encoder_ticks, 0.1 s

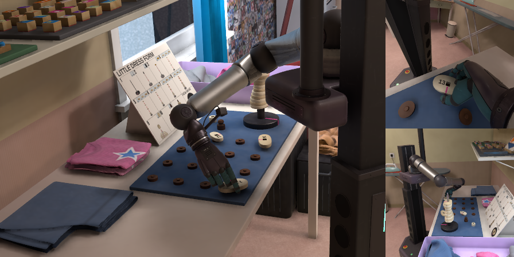R joints -6 112 70 93 -71 82 -69, 164 268 33, -4 -41 -91, -100 10 0, 38, tips 15 10 124, 15 83 125, 7 43 74, -10 40 66, -22 39 59. Torso joints 793. Base. Camera -1131 863 783, 87 -33 -37, -38 -92 -7
1982,3322,2848,3111,1245,2981,1259,38,15,10,124,15,83,125,7,43,74,-10,40,66,-22,39,59,793,0,0,2048

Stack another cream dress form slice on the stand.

1982,3325,2848,3108,1242,2981,1257,33,15,14,124,15,78,125,7,43,74,-10,40,66,-21,39,59,793,0,0,2048
